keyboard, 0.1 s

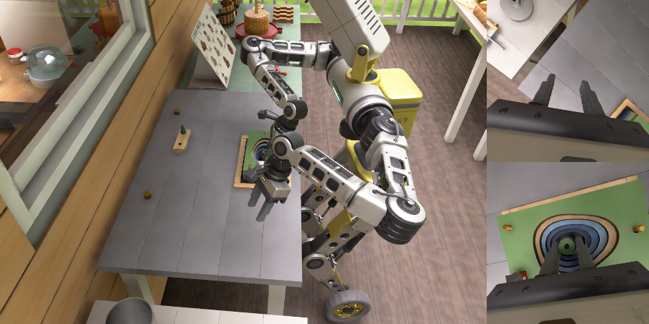R 68 905 1039, -42 91 4, 10 0 100, 28. L 24 787 680, -35 93 -14, -38 0 92, 45. Base. Camera 956, -1 67 74, 100 2 0

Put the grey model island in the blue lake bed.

R> f2 x10
